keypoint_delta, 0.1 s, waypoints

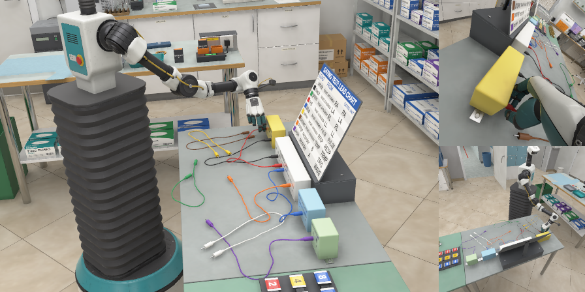R 131 931 2055, 10 99 1, 8 0 -100, 11, tips 14 35 124, 25 61 126, 6 60 125, -10 41 61, -21 39 56. Base. Camera 969, -3 44 90, 100 6 0

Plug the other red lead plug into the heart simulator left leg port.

R495492501499500512501500490t501493501i500504500m500506501r500500501l500500503 B500500500
